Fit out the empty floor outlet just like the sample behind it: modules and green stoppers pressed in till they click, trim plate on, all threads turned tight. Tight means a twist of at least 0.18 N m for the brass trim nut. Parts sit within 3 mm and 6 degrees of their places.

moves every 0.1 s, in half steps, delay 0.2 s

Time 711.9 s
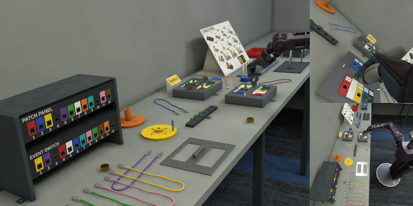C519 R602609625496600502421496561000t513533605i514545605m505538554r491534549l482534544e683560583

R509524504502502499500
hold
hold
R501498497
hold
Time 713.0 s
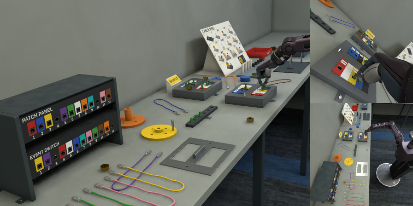C519 R611614630496600503420495560000t513533605i514545605m505538554r491534548l482534544e689559582

R499506498
R499506498
R499506498
hold
hold
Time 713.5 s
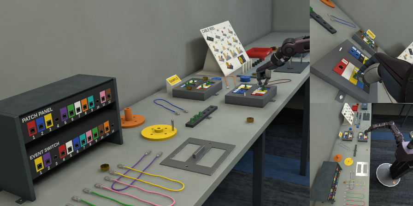C519 R611616630496600503420495559000t513533605i514545605m505538554r491534548l482534544e688560582

R501496497
R501492497
R499494498
R497498499
R497504499
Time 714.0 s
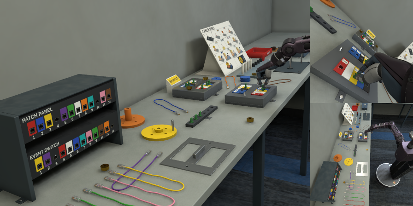C519 R611615630496600503420495559000t513533605i514545605m505538554r491534548l482534544e688560582

R497506499
R499508498
R499506498
hold
hold
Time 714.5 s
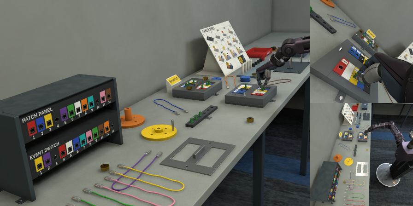C519 R610616630496600503420495559000t513533605i514545605m505538554r491534548l482534544e688560582

Rt501508497i501494498r500501500
hold
hold
hold
hold
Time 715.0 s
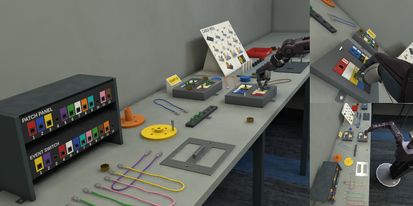C519 R610617630496600503420495559000t513533604i514545606m505538554r491535548l482534544e688560582

R498500496
hold
hold
hold
R499504498t502514494i503486494l500500501
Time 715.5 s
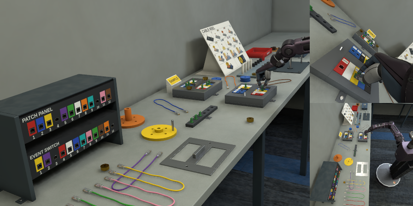C519 R610617630496600503420495559000t513533604i514545606m505538554r491535548l482534544e688560582

R499508498t503523489i505477488m500499500
R498516496t504527486i505472484l500501500
R498522496m500500499r500501499l500501499
R498526496
R499530498i506474485
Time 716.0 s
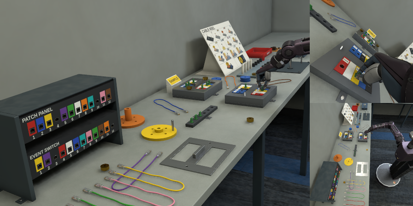C519 R610618630495600503420494559000t512534604i514544605m505537554r491535549l482535544e687560582

Ri506473484m500500499r500500499
hold
R497514499
R497502499
R497494499
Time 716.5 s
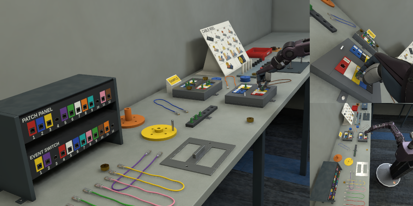C519 R610619630494600504420493559000t511535603i514544605m505538553r491536547l482535543e687560582

R497490499
hold
R498492496
hold
hold
R498496496t503521490i504480489
